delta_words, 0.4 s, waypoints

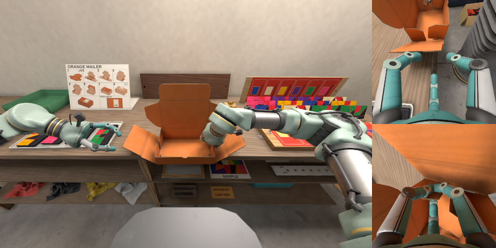R 111 409 409, -1 87 50, -49 43 -76, 0, tips 0 -5 145, 5 3 145, -9 4 146. L -275 346 330, 81 57 13, 34 -29 -90, 58, tips 0 37 146, 32 -18 147, -32 -19 147. Base. Head 0 37. Camera 452, 0 61 79, 100 0 0

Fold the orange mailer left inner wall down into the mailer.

R right 1 down 3 away 1 tipnear 1 open 44t500528478i465481464m538479461 L left 5 down 23 near 6 tipaway 1 tipright 3t500500500i501500500m500500500 B500500500 E500500
